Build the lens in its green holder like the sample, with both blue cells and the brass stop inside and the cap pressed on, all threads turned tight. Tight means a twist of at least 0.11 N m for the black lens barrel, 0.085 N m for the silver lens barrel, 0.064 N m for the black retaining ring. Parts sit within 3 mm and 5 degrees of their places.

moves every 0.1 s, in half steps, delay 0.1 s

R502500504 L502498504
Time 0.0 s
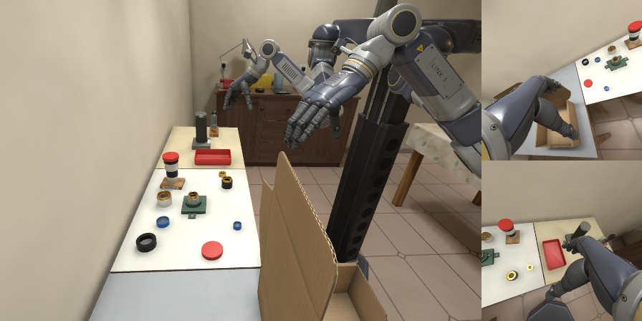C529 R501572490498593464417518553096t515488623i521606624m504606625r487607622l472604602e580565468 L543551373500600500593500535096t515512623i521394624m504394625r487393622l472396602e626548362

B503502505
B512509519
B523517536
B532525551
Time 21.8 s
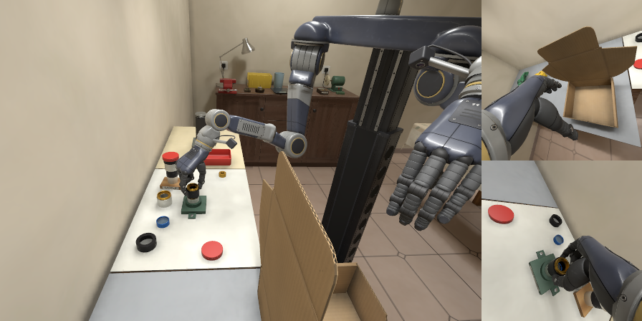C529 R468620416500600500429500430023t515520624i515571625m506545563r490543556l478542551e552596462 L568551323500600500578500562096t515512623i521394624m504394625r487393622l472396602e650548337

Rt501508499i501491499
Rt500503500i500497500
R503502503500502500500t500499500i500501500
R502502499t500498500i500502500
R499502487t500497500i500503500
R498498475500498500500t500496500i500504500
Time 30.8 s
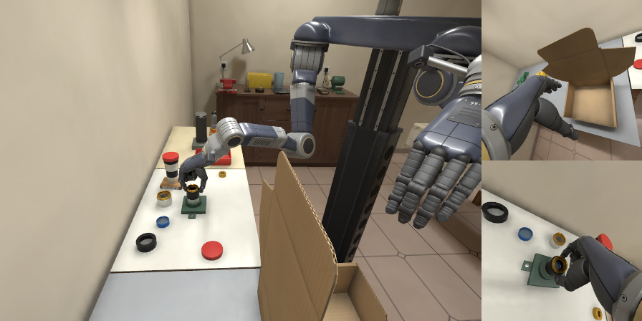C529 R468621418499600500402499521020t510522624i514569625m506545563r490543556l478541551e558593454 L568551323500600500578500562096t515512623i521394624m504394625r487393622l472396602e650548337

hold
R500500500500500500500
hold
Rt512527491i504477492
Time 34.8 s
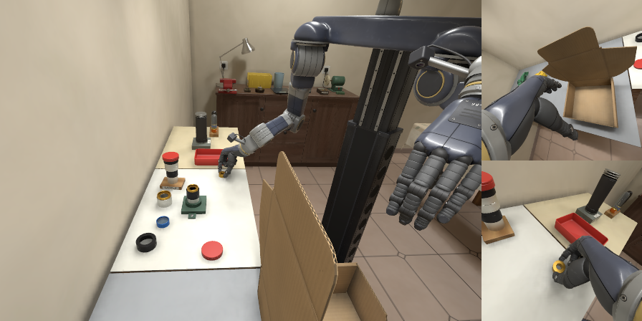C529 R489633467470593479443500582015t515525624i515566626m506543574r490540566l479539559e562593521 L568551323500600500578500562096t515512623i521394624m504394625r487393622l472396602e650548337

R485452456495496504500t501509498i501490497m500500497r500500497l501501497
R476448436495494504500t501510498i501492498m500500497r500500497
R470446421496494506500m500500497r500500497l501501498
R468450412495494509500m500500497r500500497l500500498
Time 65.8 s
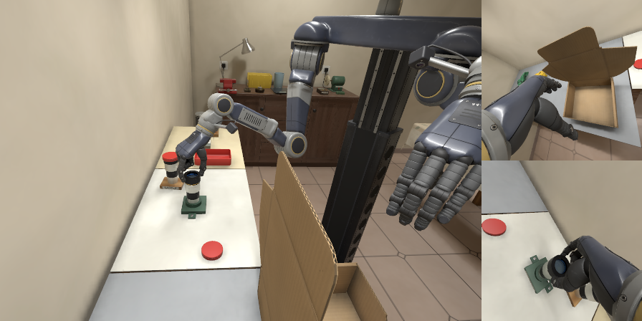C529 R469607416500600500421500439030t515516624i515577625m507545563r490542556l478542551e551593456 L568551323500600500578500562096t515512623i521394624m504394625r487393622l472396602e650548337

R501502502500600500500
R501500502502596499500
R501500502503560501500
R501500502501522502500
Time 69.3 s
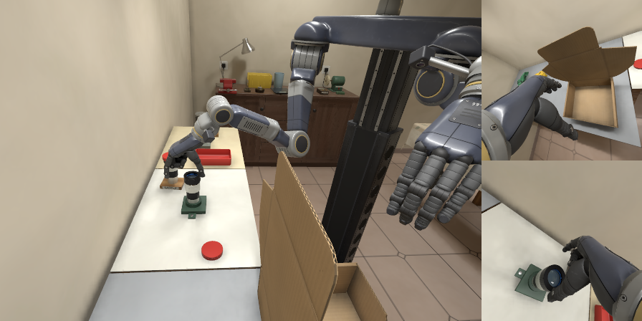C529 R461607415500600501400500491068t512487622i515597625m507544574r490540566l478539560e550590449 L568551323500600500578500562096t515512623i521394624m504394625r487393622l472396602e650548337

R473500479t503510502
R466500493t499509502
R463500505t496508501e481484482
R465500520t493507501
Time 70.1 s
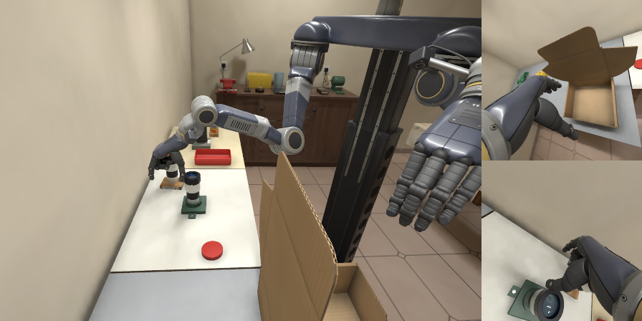C529 R450607415500600500400500492046t518509625i515597625m507544574r490540566l478539560e544585444 L568552323500600500578500562096t515512623i521394624m504394625r487393622l472396602e650548337

R527504532t494487498
R535502520t499486498
R537502505t504488498
R535500491t507491499
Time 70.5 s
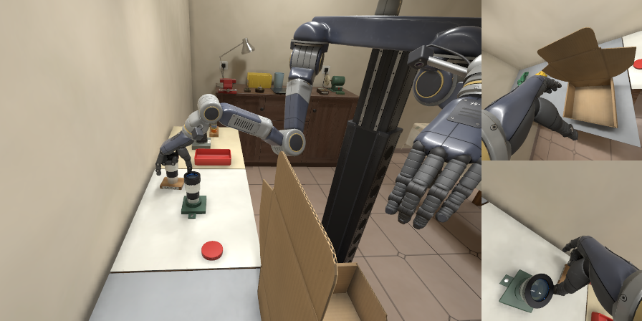C529 R456607421500600500400500492058t506497623i515597625m507544574r490540566l478539560e548589449 L568551323500600500578500562096t515512623i521394624m504394625r487393622l472396602e650548337

R531500480t509495500
R520500471t510499501
R510500467t510503502
R495498465t509506502
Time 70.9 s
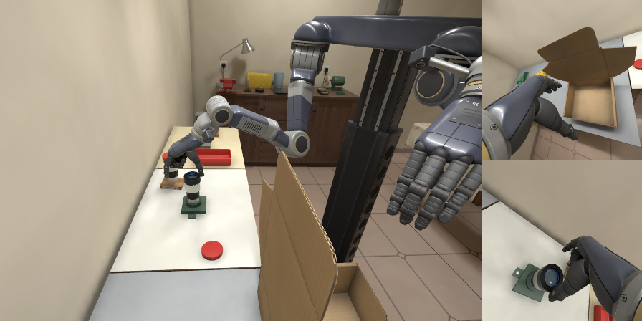C529 R461608416500600501400500491068t512487622i515597625m507544574r490540566l478539560e551590448 L568551323500600500578500562096t515512623i521394624m504394625r487393622l472396602e650548337

R481500471t505509502
R470500482t502510502
R465500496t498509502
R465500511t496508502
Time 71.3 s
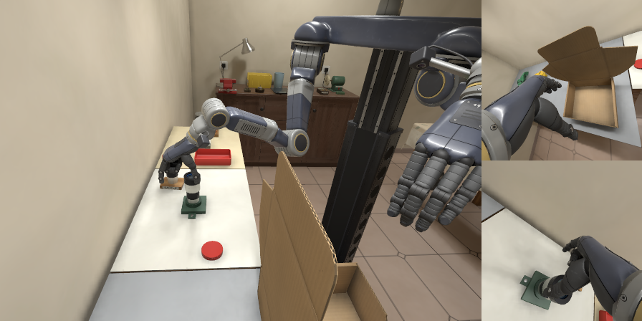C529 R458608409500600500400500491064t522492623i515597625m507544574r490540566l478539560e548587445 L568552323500600501578500562096t515512623i521394624m504394625r487393622l472396602e650548337

R468500523t493507501
R475500533t490504500
R487502541t488500500
R504504544t487495499
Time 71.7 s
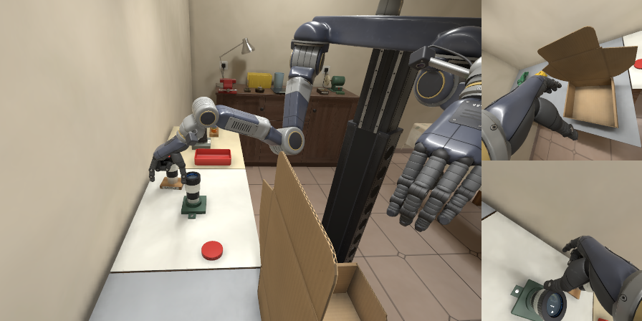C529 R450607413500600500400500492049t522506626i515597625m507544574r490540566l478539560e543585444 L568552323500600500578500562096t515512623i521394624m504394625r487393622l472396602e650548337

R517504543t488490498
R528504534t488486497
R539504524t490481497e527516517
R540502522t498481497
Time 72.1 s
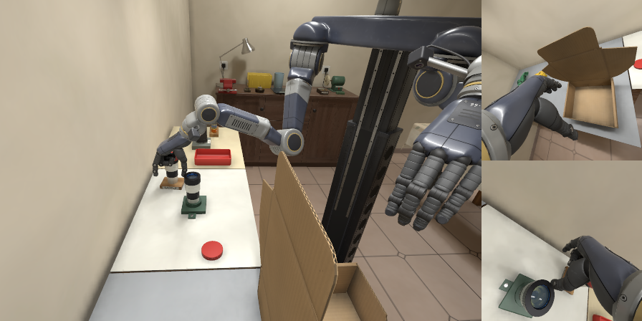C529 R453608420500600500400500492049t507506625i515597625m507544574r490540566l478539560e547589448 L568551323500600500578500562096t515512623i521394624m504394625r487393622l472396602e650548337

R534500522t503486497
R528500518t506497500
R525500513t507504502
R515500509t505506502
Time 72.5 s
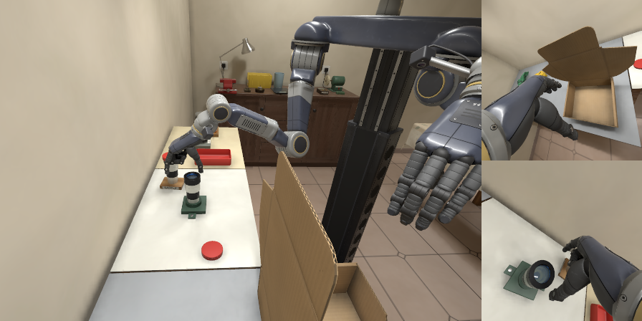C529 R460608423500600500400500492065t510490622i515597625m507544574r490540566l478539560e551591452 L568551323500600500578500562096t515512623i521394624m504394625r487393622l472396602e650548337

R506500504
hold
hold
R523500472t501505500i500495500
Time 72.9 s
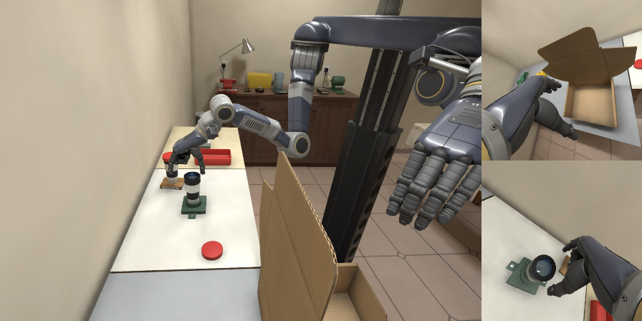C529 R462608424500600500400500492059t515496624i515597625m507544574r490540566l478539560e552592453 L568551323500600500578500562096t515512623i521394624m504394625r487393622l472396602e650548337

R545500448t501513500i500488500
R535500461t500512500i500488500
Rt500512500i500488500
R501498502500502500500t500512500i500488500
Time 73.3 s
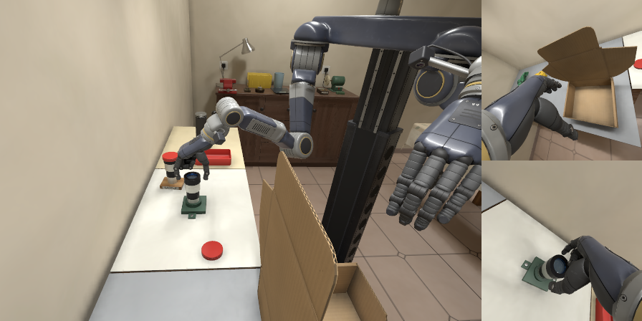C529 R469608416500600501400500492041t515508624i515585625m507544574r490540566l478539560e555592453 L568551323500600500578500562096t515512623i521394624m504394625r487393622l472396602e650548337

R500498504498504501500t500511500i500488500
R499500503498504501500t500509500i499500500
R501500502500504500500t500502499i500494499
Rt501513498i502484497m500500498r500500498l501501498
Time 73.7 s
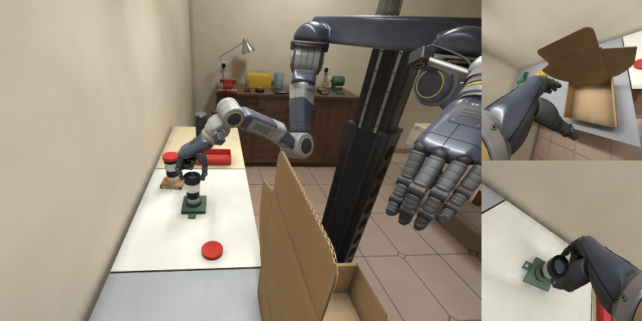C529 R468608416500600500400500495031t515515625i515579626m507544574r490540566l478539560e555592452 L568551323500600500578500562096t515512623i521394624m504394625r487393622l472396602e650548337

R499500503500506500500t502523495i503473493m500500497r500500497
R499500503500524500500t503526494i504471492m500500497r500500497l501500497
R502498504500546500500t503529493i504470492m500500497r500500497l500500498
R502498504500560500500t505529493m500500497r500500497l500500498
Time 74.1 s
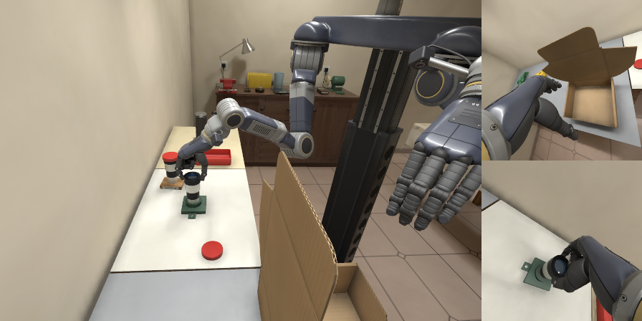C529 R468608416500600500400500503029t513516624i515576625m507544571r490540563l479540557e555592451 L568551323500600500578500562096t515512623i521394624m504394625r487393622l472396602e650548337

R502498504500566500500t509528493m500500497r500500497l500500498
R502498505500566500500t513528494m500500497r500500497l501501498
R502498505500558500500t518528494m500500497l501501498e489466455
R502498499500536500500t519528494m500500497r500501497l500501498
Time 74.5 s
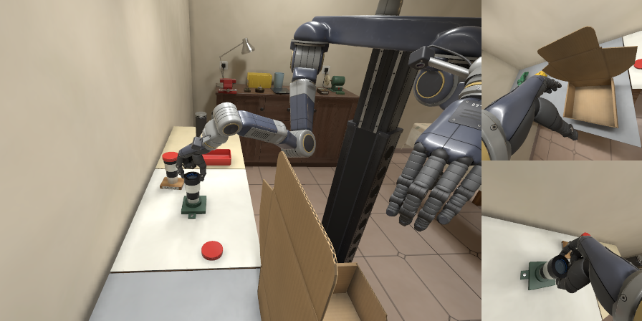C529 R468608417500600501415500553026t504518623i518575625m507544567r490540559l479540554e553585441 L568551323500600500578500562096t515512623i521394624m504394625r487393622l472396602e650548337

Rt520528493i500472492m500500497l500500498
Rt521528493m500501498l500501498
hold
R500500500500500500500t521528493i503474493m500501499r500501499l500501499
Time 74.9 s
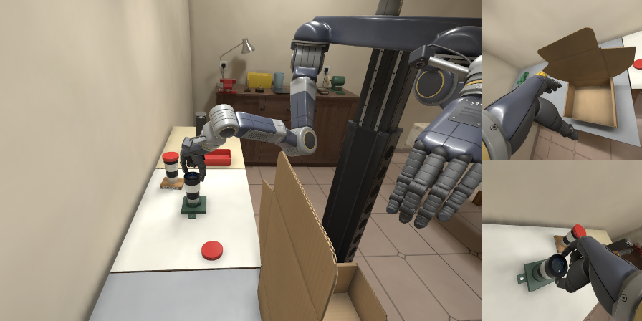C529 R469608418500600501421499561025t506519623i515574625m507544564r490541557l479541552e553584440 L568551323500600500578500562096t515512623i521394624m504394625r487393622l472396602e650548337

hold
hold
Rt519528493r499502500
Rt515524494i502478494r499501500
R496500491t507510499i500491498r500500499
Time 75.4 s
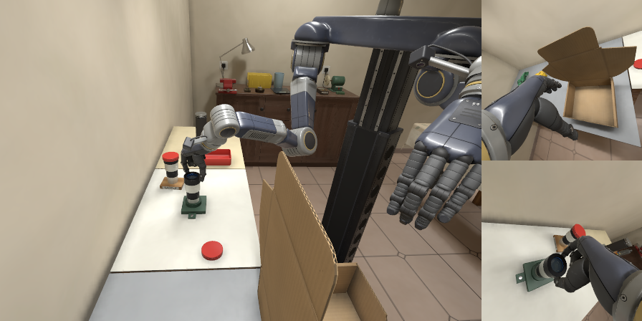C529 R469608418500600502421499561025t509519624i515573625m507545563r490543556l478542551e553584440 L568551323500600500578500562096t515512623i521394624m504394625r487393622l472396602e650548337

R494498487496502502500t500499500i500501500r501499500
R494498487t501498500i501502500
R496496491t503497500i501502500
R499478498t502497500i501501500
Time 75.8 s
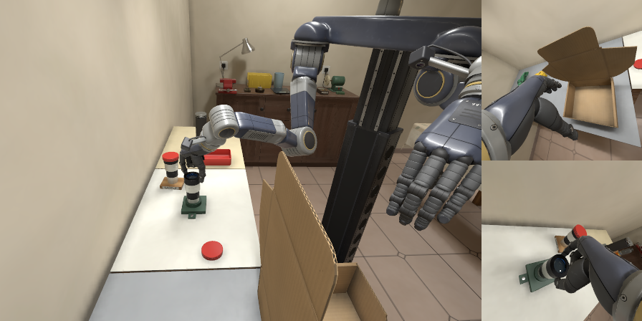C529 R469608416500600501421499561031t508516624i515578625m507545563r491542556l478542551e553583439 L568551323500600500578500562096t515512623i521394624m504394625r487393622l472396602e650548337

R500456500t503490500i500507500m500499504r500499504l500499503
R500460476493492503500t505483501i500518500m500499506
R499482444486482508500t505479500i500520500m500500506r499499507l501498506
R506514419481478513500t503486500i500514499m499500506
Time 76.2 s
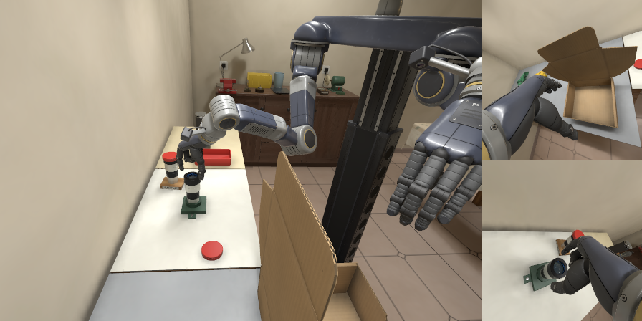C529 R468601409497600496417500556057t513498624i515596626m507544568r491540561l478540555e553581437 L568551323500600500578500562096t515512623i521394624m504394625r487393622l472396602e650548337

R517542405477476512500t502494500m499500505r500500504l500500503
R532556405476474510500i500501500m500499504r500500502l500500502
R546562412476474510500r500500502
R555564426476478510500m500500501
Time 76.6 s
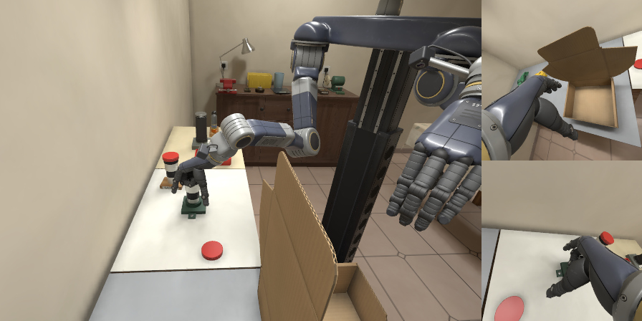C529 R472610390491598480409500542065t515492624i515602625m506543573r490540565l479540558e556584439 L568551323500600500578500562096t515512623i521394624m504394625r487393622l472396602e650548337

R559560439477480508500l500499501e532526538
R557554455480482504500
R551548467485484505500
R542540475486488504500
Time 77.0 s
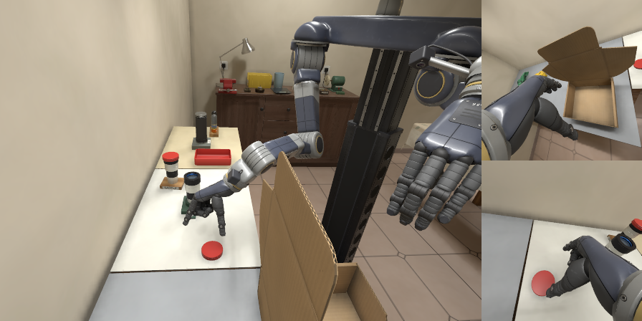C529 R485623376490593464404500528065t515492624i515601625m506544574r490540566l478539559e563590448 L568551323500600500578500562096t515512623i521394624m504394625r487393622l472396602e650548337

R532532484489490500500
R519520494494494501500
hold
hold
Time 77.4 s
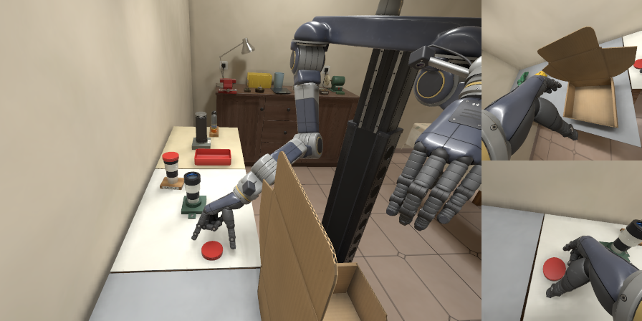C529 R490629372490590458402500522065t515492624i515601625m506544574r490540566l478539559e565593454 L568551323500600500578500562096t515512623i521394624m504394625r487393622l472396602e650548337

hold
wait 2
R498510496t500507500i500494500
R499520492t500512500i500489500
R499520492t500511500i500489500
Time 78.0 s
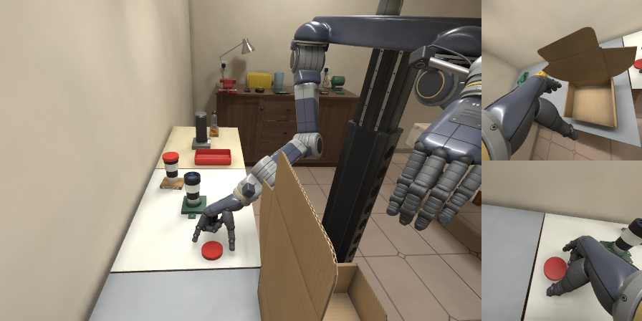C529 R490632371491590458402500522054t515499625i515594626m506544574r490540566l478539559e565593453 L568551323500600500578500562096t515512623i521394624m504394625r487393622l472396602e650548337

R498516495t500510500i500489500
R499508498t500511500i500488500
Rt500511500i500489500
Rt500510500i500496500
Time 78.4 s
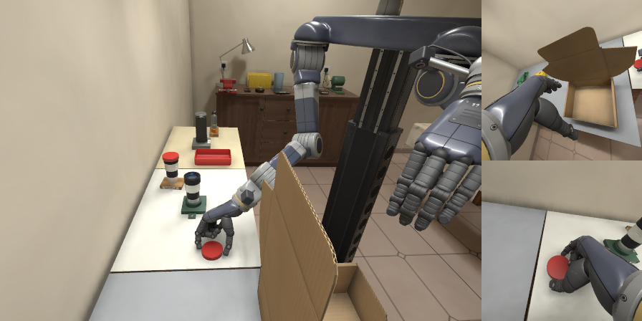C529 R490634370491590458402500522036t516511625i515580626m506544574r490540566l478539559e564592452 L568551323500600500578500562096t515512623i521394624m504394625r487393622l472396602e650548337

Rt500499500
Rt500503499i501493499m500500499r500500499l501501499
Rt500507499i501488499m500500497r500500497l501500497
R499500503t500510499l501500497
R499500503t500513499i501488499m500500497r500500497l501500497
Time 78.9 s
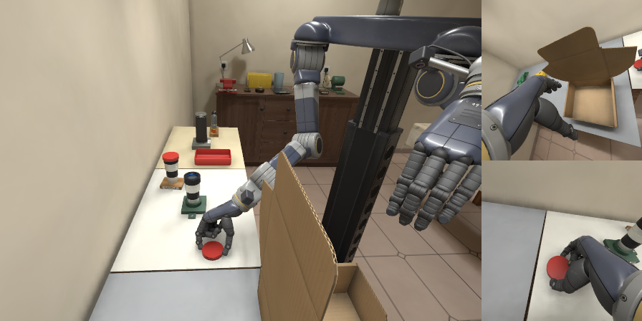C529 R490634370491590458402500522035t516511624i516578625m506544572r490540564l479539558e564592452 L568551323500600500578500562096t515512623i521394624m504394625r487393622l472396602e650548337

Rt500514499m500500497r500500497l501500497
Rm500500497r500500497
Rt500513499m500500497r500500497l500500498
hold
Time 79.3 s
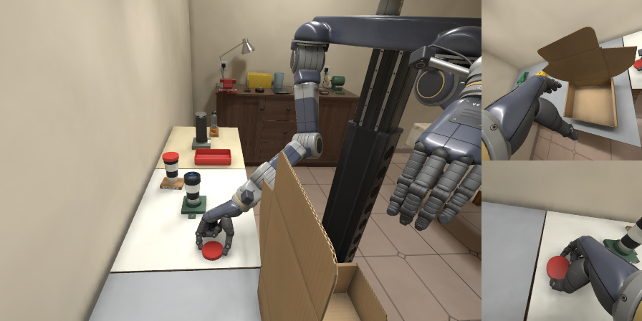C529 R490634370491590458402500522035t516511624i516578626m506544568r490540560l479539554e564592452 L568551323500600500578500562096t515512623i521394624m504394625r487393622l472396602e650548337

R500490504m500500497r500501497l500501498
R497470508
R494446516500504500500m500500497
R488430532500510500500
R482424547500514500500t501513499m500501498r499501499l500501499
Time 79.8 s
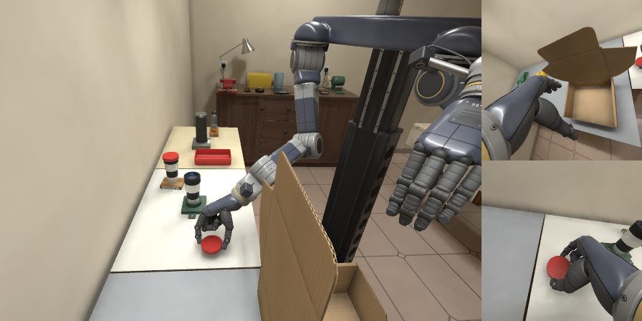C529 R488626372490590458403500524035t515511624i516578626m506544564r491541557l479540552e565592452 L568551323500600500578500562096t515512623i521394624m504394625r487393622l472396602e650548337

R474426560500516500500
R470430570500518500500e503498497
R466434576500520500500r500502499l500501500e502498495
R465440579500520500500e496498495
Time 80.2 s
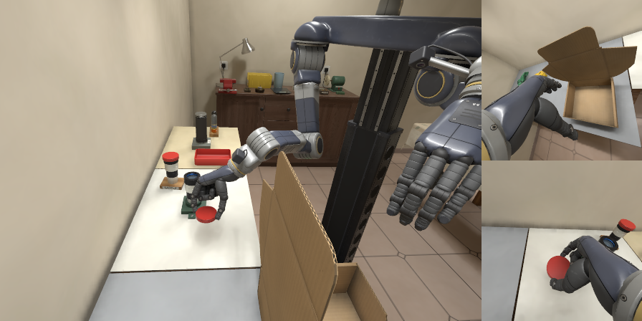C529 R483611384485590460406500535035t515511624i516578626m506545563r490541557l479541551e565592452 L568551323500600500578500562096t515512623i521394624m504394625r487393622l472396602e650548337

R462448582500520500500e491498495
R464458581500520500500
R464468577500520500500
R469480568500520500500
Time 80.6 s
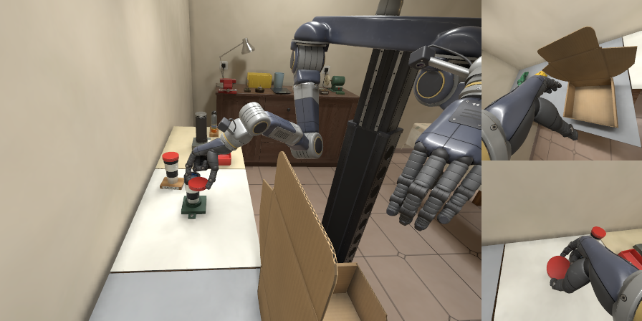C529 R474599404478590462414500551035t515511624i516578626m506545563r490543556l478542551e563592452 L568551323500600500578500562096t515512623i521394624m504394625r487393622l472396602e650548337

R473494562500518500500
R480508548500514500500
R487522530500510500500
R493522514
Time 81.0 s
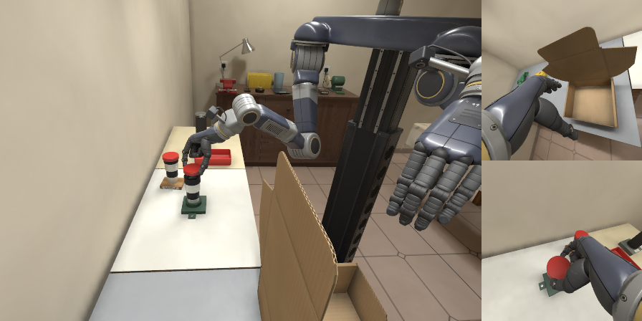C529 R469599416474590465421501561035t515512624i516578626m506545563r490543556l478542551e562593454 L568551323500600500578500562096t515512623i521394624m504394625r487393622l472396602e650548337

R499512507
hold
hold
hold
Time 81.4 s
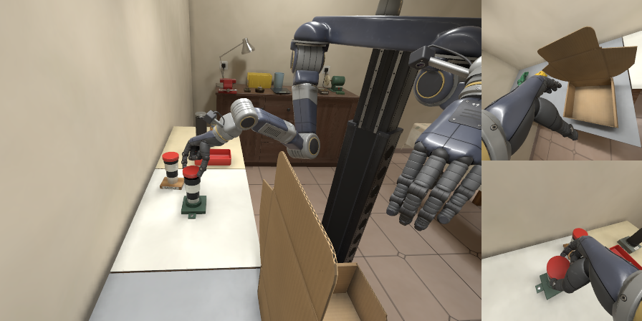C529 R469601417474590466421500562035t515512624i516578626m506545563r490543556l478542551e562594455 L568551323500600500578500562096t515512623i521394624m504394625r487393622l472396602e650548337

hold
R499506503
R499514503
R499516503
R499512503
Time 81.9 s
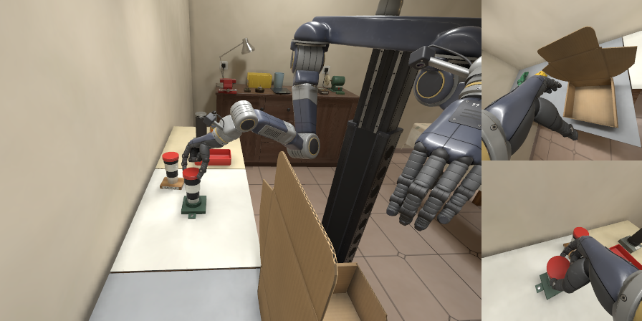C529 R468603417474590466421500562035t515512624i516578626m506545563r490543556l478542551e562594456 L568551323500600500578500562096t515512623i521394624m504394625r487393622l472396602e650548337

R501510502
R502508504
Rt502513499i500488498
hold
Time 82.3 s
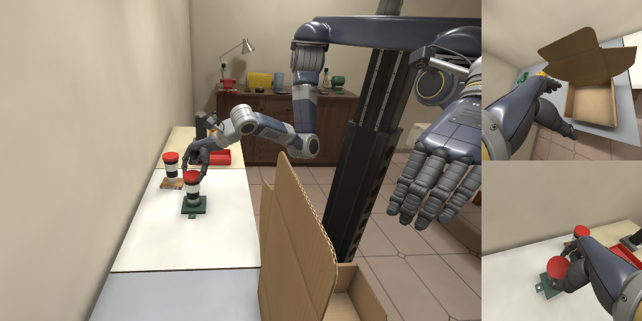C529 R468605417473590466421500562035t516511624i515578626m506545563r490543556l478542551e562595457 L568551323500600500578500562096t515512623i521394624m504394625r487393622l472396602e650548337

hold
Rt501507500i501494500
R501500502500502500500t499500500i501500500
Rt499499500i501502500
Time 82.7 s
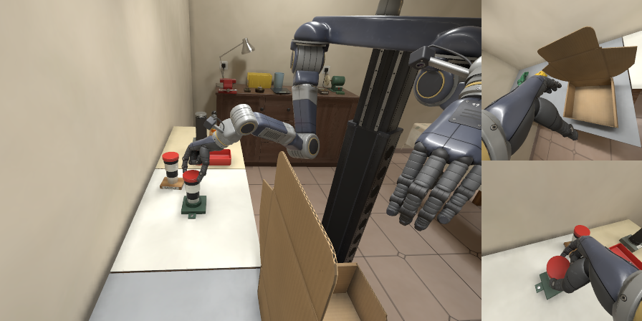C529 R468605417473590466421500562036t517511625i515579626m506545563r490543556l478542551e562595457 L568551323500600500578500562096t515512623i521394624m504394625r487393622l472396602e650548337

R499496503t499498500i500503500
R499484503t500496500i500503500
R496470506t500493500i500509500m500499503r500499502l500499501
R483474516i500509500m500500506r500500504l500500503
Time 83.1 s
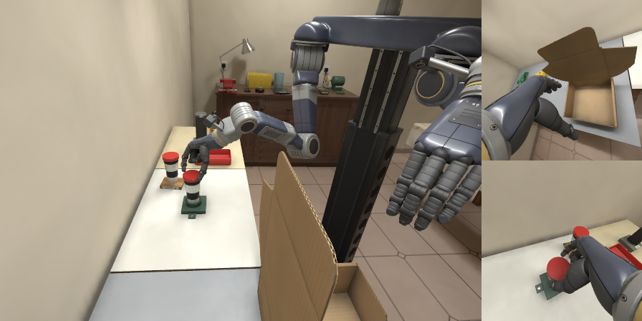C529 R468603417473590466422500562041t516507625i515582626m506545563r490543556l478542551e562594456 L568551323500600500578500562096t515512623i521394624m504394625r487393622l472396602e650548337

R470484526m500500506r500499504l500498505
R467494530t500499500m500500506r500497504l500499503
R470500526t499500500m500499505r500498504l501498504
R478508520m500499504r500499505
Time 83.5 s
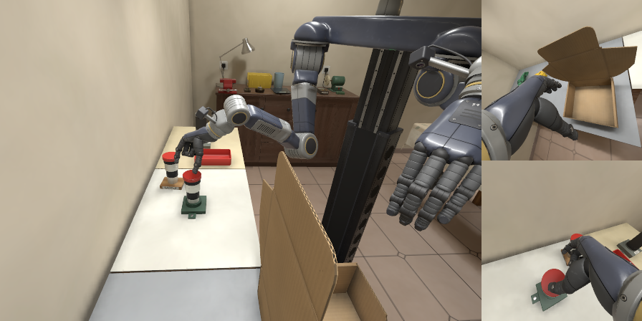C529 R462600422473590466422500562050t516503625i515590626m506544571r490540561l478540556e559593453 L568551323500600500578500562096t515512623i521394624m504394625r487393622l472396602e650548337

R487514515l501499503
R492518508
R497518503l500500501
R501522502500498500500
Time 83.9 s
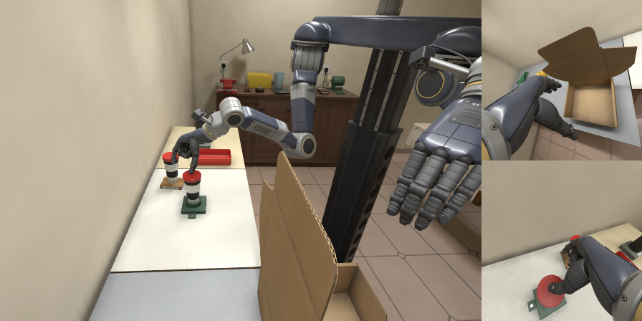C529 R459603424473590465422500562050t515502624i515591626m506543574r490540566l479539559e558593454 L568551323500600500578500562096t515512623i521394624m504394625r487393622l472396602e650548337

R500528500t499502500m500500501
R499534498
R499536498t496503500e510504507
R498534496t495504500e510504507
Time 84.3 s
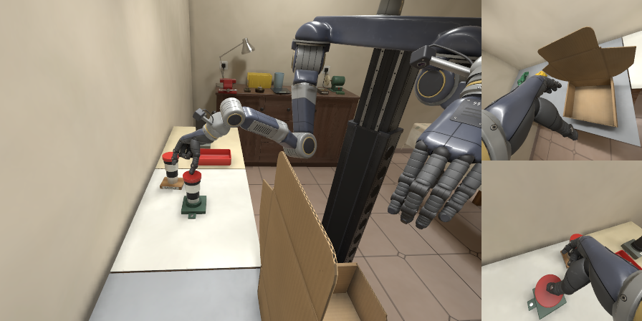C529 R460604425474589463421503561051t520501624i515591626m506543574r490540566l479539559e559594455 L569551323500600500578500562096t515512623i521394624m504394625r487393622l472396602e650548337

R497532493507502501500t492505501
Rt491505501
Rt491505501
R498528495t490501501i500504500
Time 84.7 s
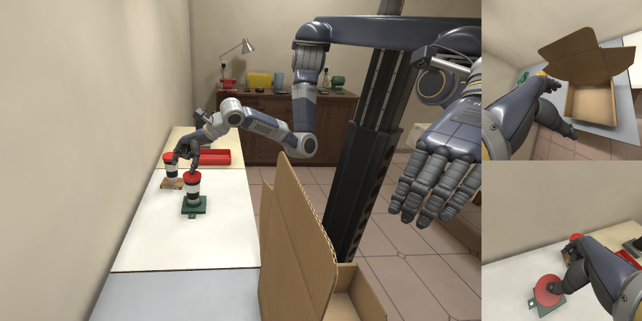C529 R460604425475589462421504561050t519502624i515591626m506543574r490540566l479539559e559594455 L569551323500600500578500562096t515512623i521394624m504394625r487393622l472396602e650548337

R498508495t489491499i500512499
R498486496t488486497i500514498
R504468500t490483495
R517450510t499490497
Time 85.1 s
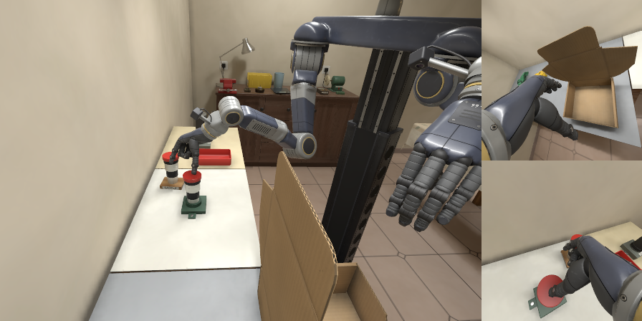C529 R459602424475590465421502562066t509492623i515604624m506543574r490540566l479539559e558593453 L568552322500600501578499562096t515512623i521394624m504394625r487393622l472396602e650548337

R537442525t506497501
R551444537t507501502
R557452540
R557462540
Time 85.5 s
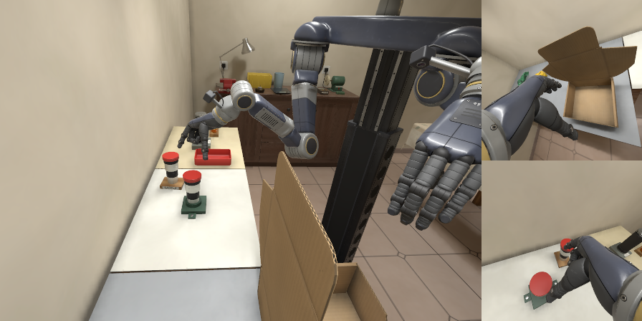C529 R470589430473590465421500562072t514487623i515605624m506543574r490540566l479539559e561593454 L568551323500600500578500562096t515512623i521394624m504394625r487393622l472396602e650548337

R552472538
R548478534
R542486530
R532492523500500500500
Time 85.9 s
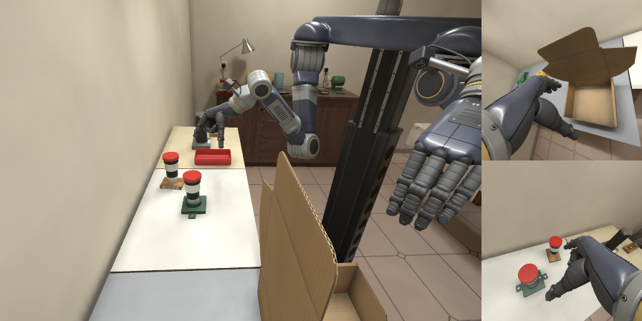C529 R481583437473590466421500562072t515488623i515605624m506543574r490540566l479539559e564596460 L568551323500600500578500562096t515512623i521394624m504394625r487393622l472396602e650548337

R517496514
hold
hold
hold
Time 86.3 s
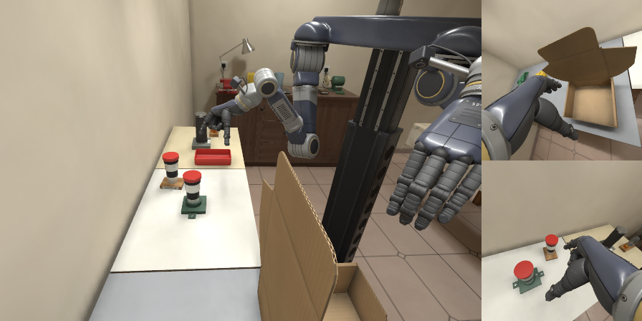C529 R483583438473590466421500562072t515488623i515605624m506543574r490540566l479539559e564597462 L568551323500600500578500562096t515512623i521394624m504394625r487393622l472396602e650548337

hold
hold
hold
hold
